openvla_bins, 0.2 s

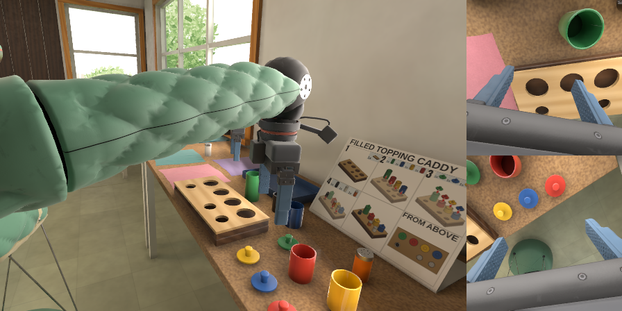R 71 84 493, -5 96 29, 13 29 -95, 110. L 6 -5 1015, -6 96 29, 13 29 -95, 82. Base. Camera 1235, 5 -96 -29

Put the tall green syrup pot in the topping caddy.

128 128 128 128 128 128 255 151 138 116 128 128 128 190 128 128 128
